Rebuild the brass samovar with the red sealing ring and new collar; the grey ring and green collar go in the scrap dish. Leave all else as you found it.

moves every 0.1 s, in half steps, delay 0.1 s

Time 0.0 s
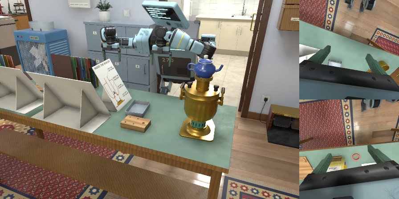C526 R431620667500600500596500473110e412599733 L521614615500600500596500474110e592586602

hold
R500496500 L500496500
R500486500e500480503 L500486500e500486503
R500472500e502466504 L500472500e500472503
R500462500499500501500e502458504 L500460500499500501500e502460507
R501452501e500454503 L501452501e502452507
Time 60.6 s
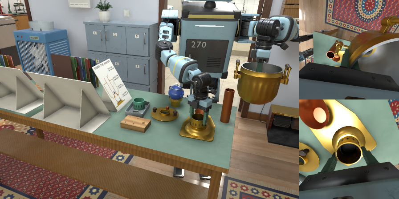C526 R566648496501600501568501427072e522575557 L625590493500600500468500405005e683546544

R502500493
R505500493496500501500
R506500495
R507500499
R508500501
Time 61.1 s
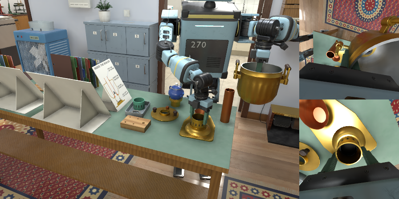C526 R566648496498600501568502426072e523575557 L625590493500600500468500405005e683546544

R505498503
R505498506
R503500507
R502500509
R500502510
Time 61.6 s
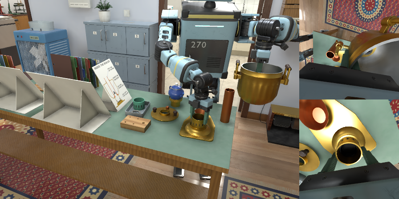C526 R567648497499600499568500426072e521575557 L625590493500600500468500405005e683546544

R498502504
R497502500
R496502498
L499490498
R497502500
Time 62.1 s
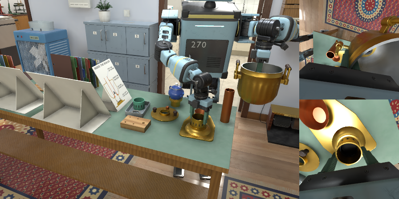C526 R566648497499600499568500427072e521575558 L626590493500600500468500405005e683546544

hold
hold
R498506501
R498510501502498499500
R498498501500500500500 L498492501
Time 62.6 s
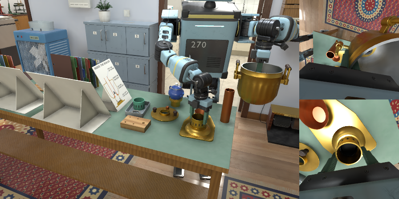C526 R566648496499600500568500427072e521575557 L625590493500600500468500405005e683546544

L500492500
hold
hold
hold
hold
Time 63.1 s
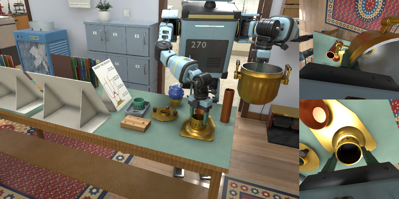C526 R566648497500600500568500427072e521575557 L626590493500600500468500405005e683546544

R498498501500500500519
hold
hold
hold
hold
R501482502
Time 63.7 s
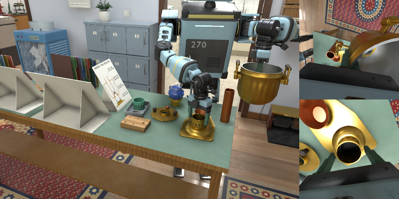C526 R566648496500600500568500427091e521575558 L626590493500600500468500405005e683546544

R501460502
R498448501
R495452504500502500500
R480466514500510500500
R459478525500518500500
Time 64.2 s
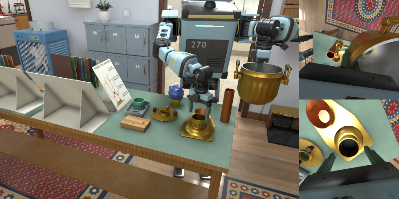C526 R566639497500600500568500426091e518571557 L626590493500600500468500405005e683546544

R442492536500526500500e425490519
R434500543502532499500e422492527
R433504544502536499500
R434506543500536500500
R437510543501534502500
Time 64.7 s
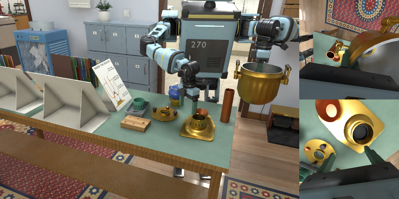C526 R551637505500600499547499412091e499568563 L626590493500600500468500405005e683546544

R437508540501534502500
R439506539502534499500
R439506542502536499500
R436506544500536500500e443494544
R434504546500534500500e444490548
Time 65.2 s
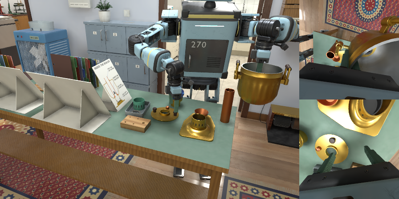C526 R534639516500600500516500401091e482570573 L626590493500600500468500405005e683546544

R437500543500530500500
R443498541500526500500
R454500535501518502500
R468498524501510502500
R483498511500504500500
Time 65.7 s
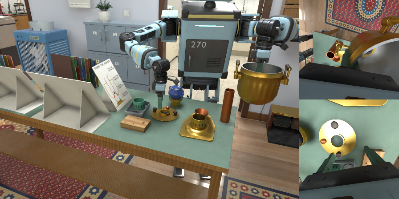C526 R518640526499600499490499401091e469568586 L626590493500600500468500405005e683546544

hold
hold
hold
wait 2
B498501497
B492504485
